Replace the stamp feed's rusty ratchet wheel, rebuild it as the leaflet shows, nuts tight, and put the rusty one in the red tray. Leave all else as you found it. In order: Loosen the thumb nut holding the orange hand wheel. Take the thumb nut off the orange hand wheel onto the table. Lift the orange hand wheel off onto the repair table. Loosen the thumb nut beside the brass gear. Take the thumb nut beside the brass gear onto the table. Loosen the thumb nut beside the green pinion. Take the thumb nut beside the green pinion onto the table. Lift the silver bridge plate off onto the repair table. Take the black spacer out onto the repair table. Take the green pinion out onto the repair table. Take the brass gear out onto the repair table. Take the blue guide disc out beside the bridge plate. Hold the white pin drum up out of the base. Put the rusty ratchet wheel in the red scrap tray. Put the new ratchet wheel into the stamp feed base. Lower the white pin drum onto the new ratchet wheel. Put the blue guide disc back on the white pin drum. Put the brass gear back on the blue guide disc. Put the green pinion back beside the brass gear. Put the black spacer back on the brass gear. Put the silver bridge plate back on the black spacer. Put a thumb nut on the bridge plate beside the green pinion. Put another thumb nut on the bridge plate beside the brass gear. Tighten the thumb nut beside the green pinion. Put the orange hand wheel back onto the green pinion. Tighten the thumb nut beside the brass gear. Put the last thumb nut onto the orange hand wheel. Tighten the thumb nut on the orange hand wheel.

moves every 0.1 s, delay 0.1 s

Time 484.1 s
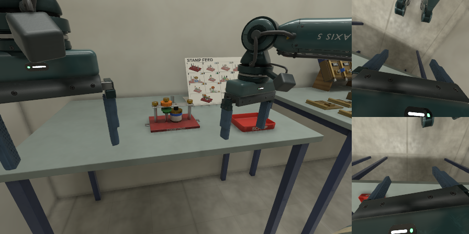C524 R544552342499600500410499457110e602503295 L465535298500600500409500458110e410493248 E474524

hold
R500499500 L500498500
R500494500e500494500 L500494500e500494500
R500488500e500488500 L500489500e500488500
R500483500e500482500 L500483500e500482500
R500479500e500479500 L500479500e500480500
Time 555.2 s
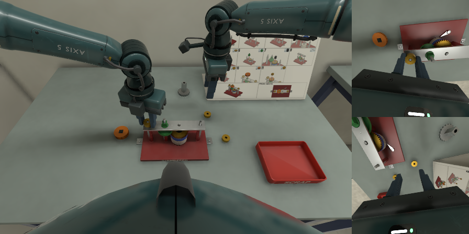C550 R529592354500600500500500600046e585522306 L482602329500600500599500490026e417516306 E500550

L500500501500438500500e506489499
L500500501500439500500
L500500501500439500500
L500500501500439500500
L499500501500444500510
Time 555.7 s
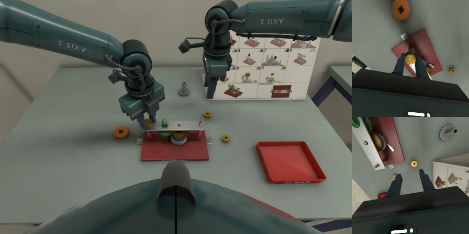C550 R529592354500600500500500600046e585522306 L482602329500600500553500585026e420511305 E500550

L499500501500465500500
L500500500500490500500
L501500500500521500500
L500500499500546500500e496506501
L499500500500558500500
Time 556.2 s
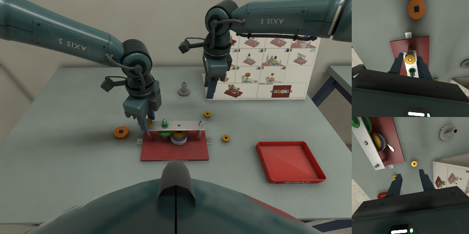C550 R529592354500600500500500600046e585522306 L482602329500600500554500584036e420512305 E500550

L500500500500561500500
L500500500500561500500
L500500500500561500500
L500500500500562500500e498506501
L501500500500562500500
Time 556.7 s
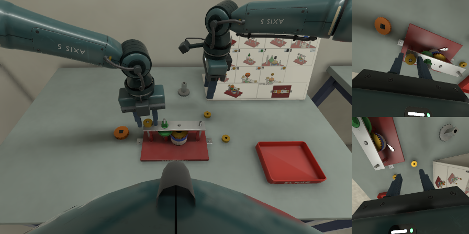C550 R529592354500600500500500600046e585522306 L482602329500600500599500489036e417516306 E500550

L500500500500562500500
L500500500500561500500
L500500500500561500500
L500500500500562500500e497505500
L500501500500562500500
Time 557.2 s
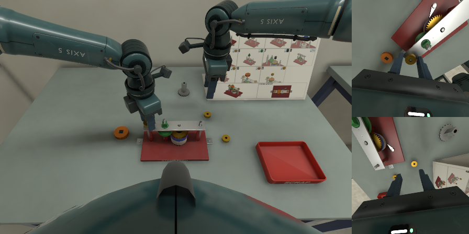C550 R529592354500600500500500600046e585522306 L482602329500600500534500406036e415520306 E500550

L500500500500562500500
L500500499500562500500e498504500
L500500500500562500500
L500500500500561500500
L500500500499561500500
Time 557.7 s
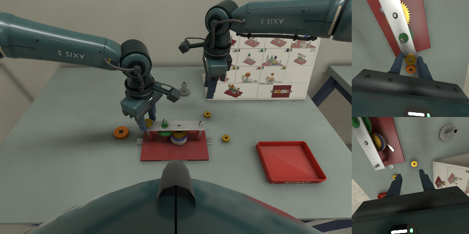C550 R529592354500600500500500600046e585522306 L482602329500600500430500428036e414523306 E500550

L500500500499562500500e498503500
L500500500500562500500
L500500500500561500500
L500500500500555500480
L500500500500535500500
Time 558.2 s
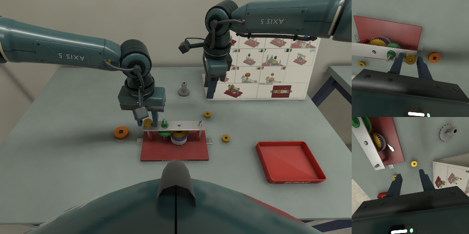C550 R529592354500600500500500600046e585522306 L482602329500600500404500528036e413525306 E500550

L500500500500514500500
hold
hold
hold
hold
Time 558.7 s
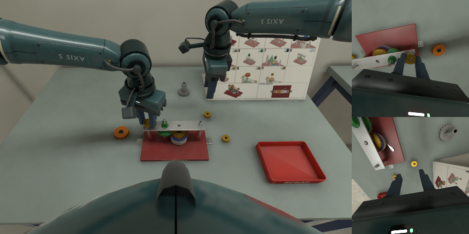C550 R529592354500600500500500600046e585522306 L482602329500600500408500539026e413526307 E500550

hold
L500500500500476500500e502495500
L500500500500452500500
L500500500500441500500
L500500500500439500500
L500500500500438500500e503494500
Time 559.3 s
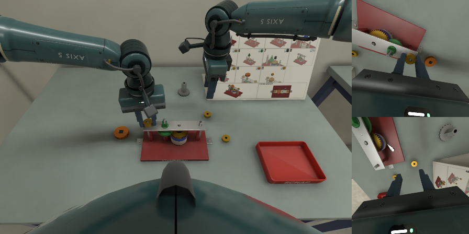C550 R529592354500600500500500600046e585522306 L482602329500600500407500464026e413524306 E500550

L500500500500439500500
L500500500500438500500
L500500500500438500500e503494500
L500500500500439500500
L500500500500439500500
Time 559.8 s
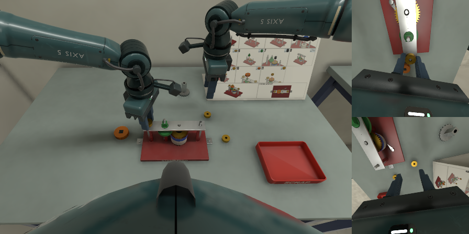C550 R529592354500600500500500600046e585522306 L482602329500600500491500400026e415521306 E500550

L500500500500438500500
L500500500500438500500e505493500
L500500501500438500500
L500500501500438500500
L500500501500438500500e506492500
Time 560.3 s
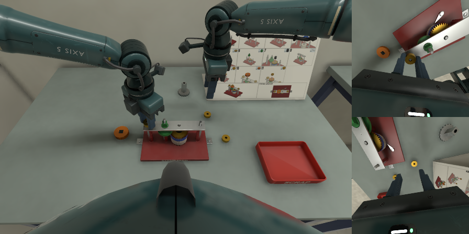C550 R529592354500600500500500600046e585522306 L482602329500600500586500448026e416518306 E500550

L500500501500439500500
L500500501500438500500
L500500501500438500500
L500500501500438500500e506490499
L500500501500439500500
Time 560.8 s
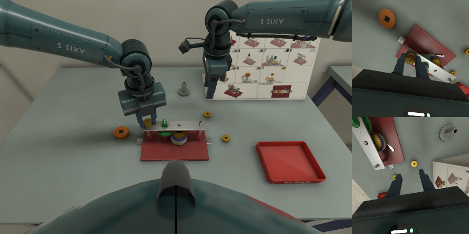C550 R529592354500600500500500600046e585522306 L482602329500600500584500554026e419514306 E500550

L500500501500440500500
L500500501500444500510
L499500501500464500500
L499500500500490500500
L500500499500522500500e499501500
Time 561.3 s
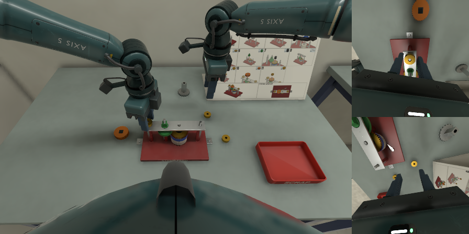C550 R529592354500600500500500600046e585522306 L481602329500600500526500597036e420510305 E500550

L501500499500546500500
L500500500500557500500
L500500500500560500500
L500500500500561500500
L500500500500562500500e497507501
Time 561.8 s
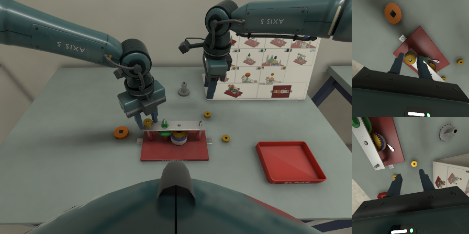C550 R529592354500600500500500600046e585522306 L482602329500600500594500533036e418515306 E500550

L500501500500562500500
L500500500500562500500
L500500500500562500500
L500500500500561500500
L500500500500561500500e497504500
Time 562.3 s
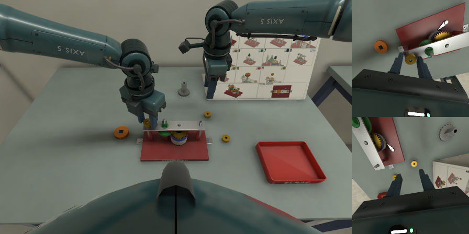C550 R529592354500600500500500600046e585522306 L482602329500600500571500430036e416519306 E500550

L500500500500562500500
L500500500500562500500
L500501500500562500500
L500500500500562500500e498504500
L500500500500561500500
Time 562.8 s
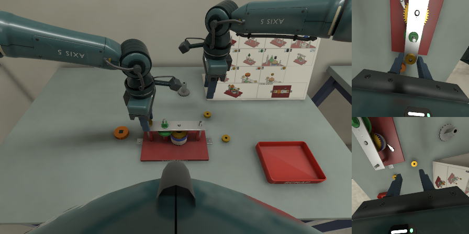C550 R529592354500600500500500600046e585522306 L482602329500600500468500405036e414522306 E500550

L500500500500561500500
L500500500500562500500
L500500500500562500500e499503500
L500500500500561500500
L500500500500561500500
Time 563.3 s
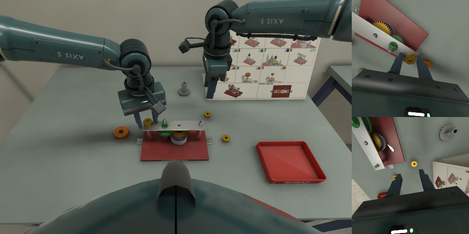C550 R529592354500600500500500600046e585522306 L482602329500600500401500487036e413524306 E500550

L500500500500555500480
L500500500500536500500
hold
hold
L500500500500500500500
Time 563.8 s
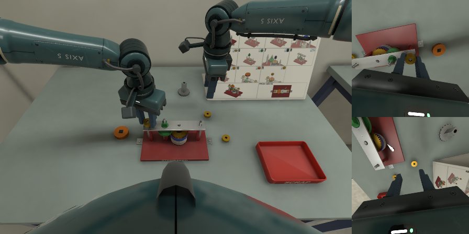C550 R529592354500600500500500600046e585522306 L482602329501600500408501539027e413526306 E500550

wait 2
L500500500500476500500e502494500
L500500500500452500500
L500500500500441500500
L500500500500440500500
L500499500500438500500e503494500
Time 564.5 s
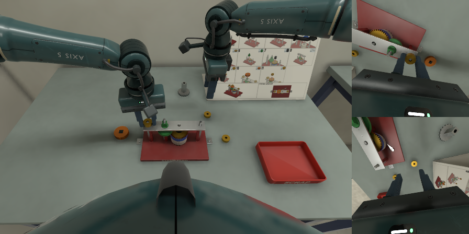C550 R529592354500600500500500600046e585522306 L482602329500600500406500465027e413524306 E500550

L500499500500438500500
L500499500500438500500
L500499500500438500500e503494500
L500499500500438500500
L500499500500438500500
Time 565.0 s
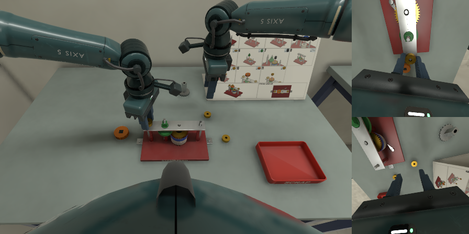C550 R529592354500600500500500600046e585522306 L482602329500600500491500400027e415521306 E500550

L500498500500438500500e502492499
L500498500500439500500
L500498501500438500500
L500498501500438500500e503491499
L500498501500439500500
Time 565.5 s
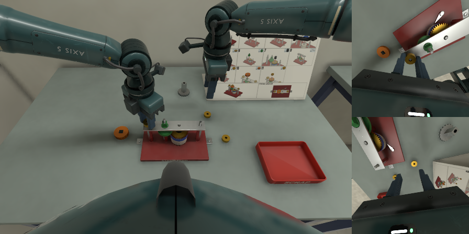C550 R529592354500600500500500600046e585522306 L482602329500600500586500448027e416518306 E500550

L500498501500439500500
L500497501501438500500
L500497501501438500500e505489498
L500497501500438500500
L500497501500438500500
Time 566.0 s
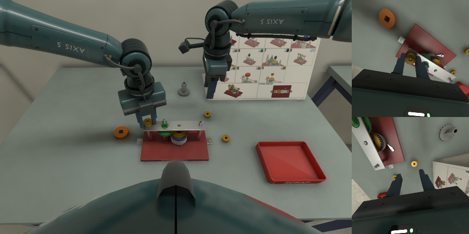C550 R529592354500600500500500600046e585522306 L482602329500600499584500554027e418513305 E500550

L500497501501439500500e506487498
L500497501501444500500
L499497501500464500500
L499499501500486500500
hold
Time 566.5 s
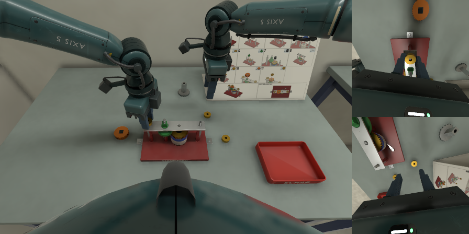C550 R529592354500600500500500600046e585522306 L482601329501600500524500597027e420510305 E500550

L500500500
L500498500
L499488500
R498500499 L497478500500503500500
R491502492 L489478497500515500500
R481506483 L479486493500530500500
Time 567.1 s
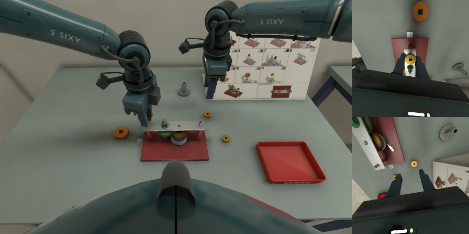C550 R528592354500600500500500600046e585522306 L481596329500600500525500597027e419507303 E500550

R468510472 L469503490500542500500
R459512464 L463519489500550501500
R455513460 L461532488499554501500
R457513461 L462538488499554500500e466532488
R465511468 L465543488500551500500e466541487
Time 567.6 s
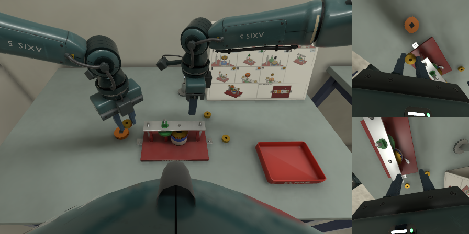C550 R509598337500600500500500600046e574523309 L464602324500600500589500545027e399517296 E500550

R476507478 L469544490500544500500e473539488
R488503489 L479537493500530500500e482531491
L489527497500517500500e490523495
R500500500 L496515499501508500500e496514498
hold
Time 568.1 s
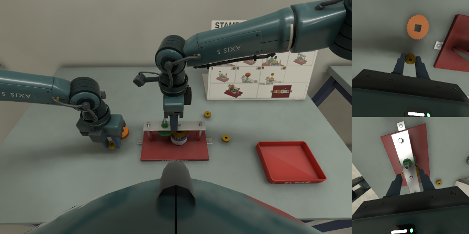C550 R501600329500600500500500600046e570523310 L452621320500600500599500489027e391532293 E500550

L500500499500500500500
hold
R500501500 L500500500
R501509499 L500506500
R501516499500500501500 L500512500
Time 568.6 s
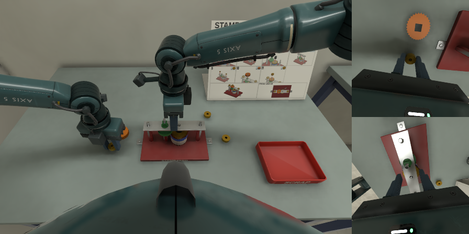C550 R500600329500600500501500600046e570523310 L452621320500600500599500488027e391532292 E500550

R501513499 L500513500
R500505500500500500479 L500509500500500500510
R500501500 L500505500500500500509
hold
hold
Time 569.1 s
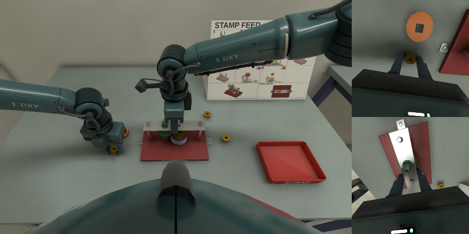C550 R501605329499600500501500600035e570526311 L452626320500600500599500488036e392534294 E500550

R500498500
R500489500
R500477500e503485497
R501466500e504478495
R504463501e507479494 L500497500
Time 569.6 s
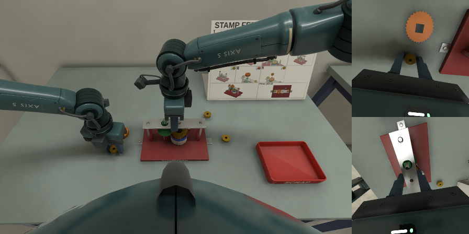C550 R501601329499600500500500600035e570523310 L452626320500600500599500488036e392534294 E500550

R516471505 L500486500
R531483510 L503472501500502500500
R545499514 L515458503500510500500
R553511516 L528450505500521500500e516475510
R556520516 L541451508500531500500e527473518
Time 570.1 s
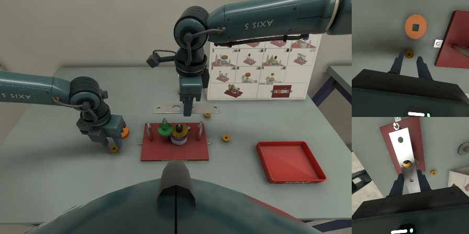C550 R512589332499600500500500600035e581517306 L454616321501600500598499482036e391530293 E500550

R555524516 L549456509500538500500
R553527515 L554463510500542500500
R553528515 L557468511500545500497
R552530515 L561477511500547500500
R550532514 L562486511500548500500
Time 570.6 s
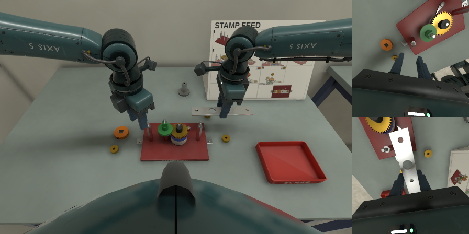C550 R544603341499600500500500600035e603527298 L482592325500600500558500419033e415519306 E500550

R547535514e517517490 L556503510500544500500
R542535512e511514493 L545520508500536499500
R530530509 L526530505500522499500
R518524505 L510530502
R508513503 L501519501501502500500
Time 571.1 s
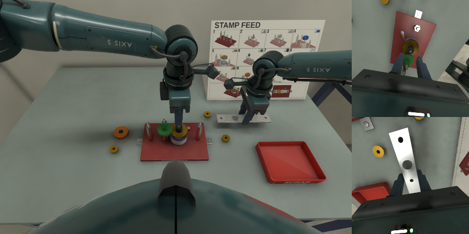C550 R564620347499600500501500600035e608534294 L505598329500600499500499400033e434527312 E500550

hold
L500500500
hold
R499500500 L500501500
R499506500 L499507499
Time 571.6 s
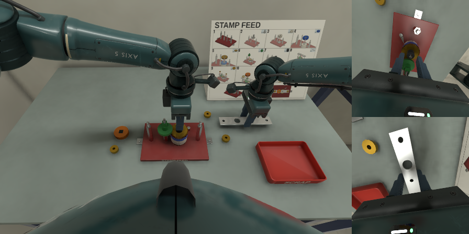C550 R566623348499600500501500600035e608535294 L506602329500600500500500400033e435528313 E500550

R499511499499500499500 L499514499500499499500
R500512499 L499518499e501507501
R500509500500500500511 L499517500500500500478e503505501
R500505500 L500510499
R500502500500500500500
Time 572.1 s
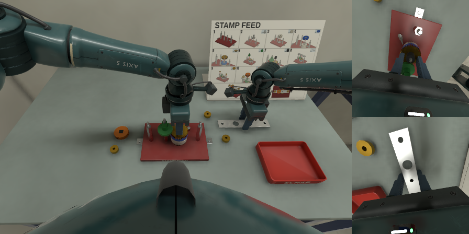C550 R566627347500600499501501600036e607538295 L505609329500600500501500400032e435530313 E500550

L500500500
hold
hold
L500498500
L500487500
R500499500 L500474501
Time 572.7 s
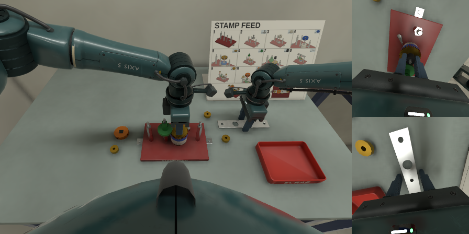C550 R566627347500600499501501600046e607538296 L505609329500600500500500400021e435531313 E500550

R499489500 L499461502
R495476499500500500497 L495458505
R482463496 L482470515
R468457492500500500497 L469490527
R455459489 L459510536
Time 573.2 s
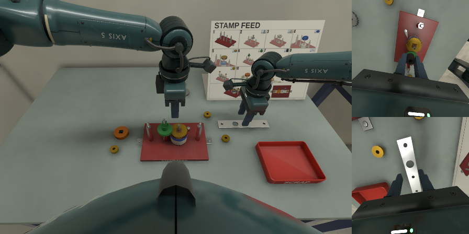C550 R559614346500600500501500600040e607531295 L498592335501600500500500400021e428523311 E500550

R449465487500500500497 L455524540
R446469486e474480514 L455533540
R445472486500500500496 L457537538
R444476485 L460542535
R442479485499500501497 L464543532
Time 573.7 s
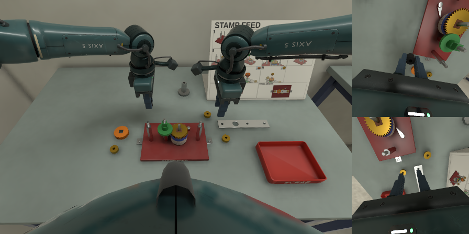C550 R530597338500600500500500600033e593522303 L476609355501600499500499400021e420534310 E500550

R442482485 L475538523
R440486484500500501496 L485530514
R440493484e452493511 L494517506
R444500485
R459510489
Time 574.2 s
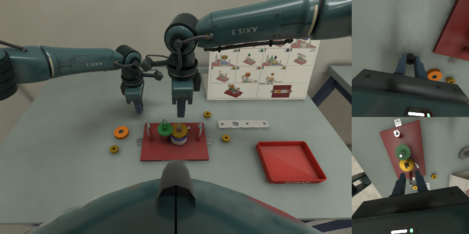C550 R500592331500600499501501600026e569518309 L469621362501600500500500400021e420542310 E500550

R477517494 L500499500
R492513498
R498505499
hold
R500500500
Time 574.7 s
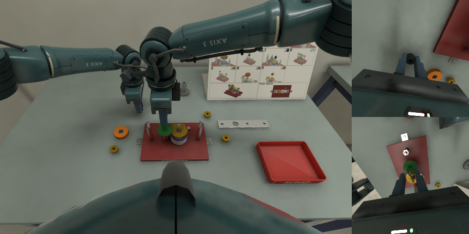C550 R493596329499600499500501600026e564521311 L469621362501600500501500400021e420542310 E500550

hold
hold
L501500500
R501500501
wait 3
R499507499 L500506500
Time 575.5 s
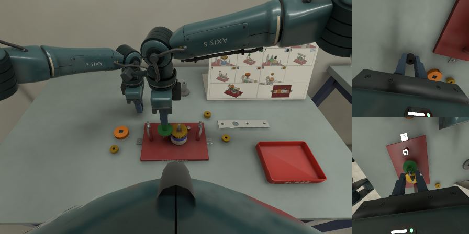C550 R494596329499600499501501600026e564521311 L469621362501600500501500400021e420542310 E500550

R499514498 L500512500499501501500
R499517499 L500514500
R500515500500500500480 L501510500500500500511
R500509500 L500505500
hold
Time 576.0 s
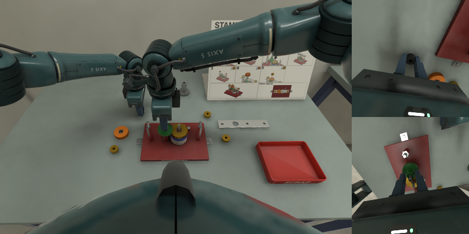C550 R493603329499600499501501600026e563525311 L469626363500600499500499400021e422545310 E500550

R500500500
hold
hold
hold
hold
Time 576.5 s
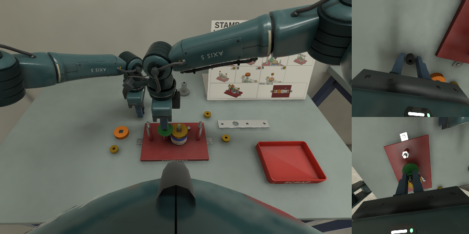C550 R493603329499600499501501600013e563525311 L469626362500600499500499400032e422545310 E500550

R500498500
R500488500
R500477500
R500467500
R500463500
R501462500
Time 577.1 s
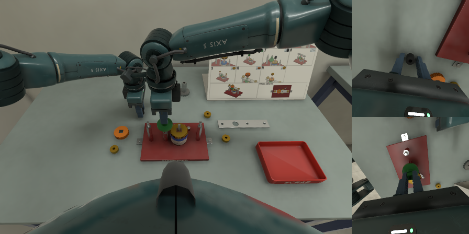C550 R493593329499600499500501600013e564519310 L469626362500600499500499400032e422545310 E500550

R503466498 L500498500
R513481492 L502488499
R525498484 L504474497500500500505e496482500
R537513476 L511458492e494473500
R543523472e541501491 L518450484500500500508e495469499
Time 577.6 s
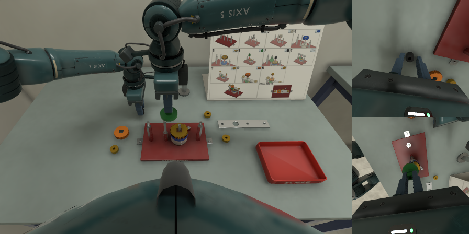C550 R501583324499600500500500600013e575514307 L470619361500600499500499400037e421538310 E500550

R545529471 L527449477
R545531471 L532453472500500500508
R544533471 L537459468
R543534471 L540466464499500500509
R542534472 L543477461
